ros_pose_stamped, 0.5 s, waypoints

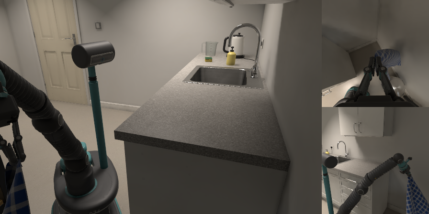R 675 -125 1058, 65 22 -72, 36 -93 4, 2. Camera 1159 -19 1333, -83 40 -39, 44 90 -1
pose: {position: {x: 0.6752, y: -0.1246, z: 1.0579}, orientation: {x: -0.912, y: -0.175, z: -0.368, w: 0.051}}
gripper: {position: 0.0023}

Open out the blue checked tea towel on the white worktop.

pose: {position: {x: 0.4976, y: -0.1127, z: 0.9917}, orientation: {x: -0.991, y: -0.095, z: -0.090, w: 0.028}}
gripper: {position: 0.0000}
